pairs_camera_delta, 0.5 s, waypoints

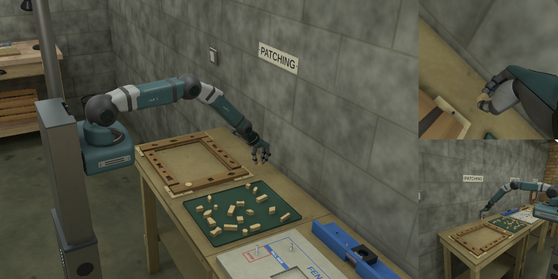R 238 99 2014, -1 89 46, 86 -22 45, 19, tips 15 27 124, 21 61 126, 4 61 126. Base. Camera 1073, 0 -89 -46

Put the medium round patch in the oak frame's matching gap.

position x=-132 y=-64 z=+124 rotation rx=+0.7 ry=-12.9 rz=-6.2 grip=-15 thumb thumb_x=+1 thumb_y=+7 thumb_z=-1 index index_x=+0 index_y=-6 index_z=-2 middle middle_x=+0 middle_y=-1 middle_z=+0 | base forward=+0 left=+0 turn_left=+0.0
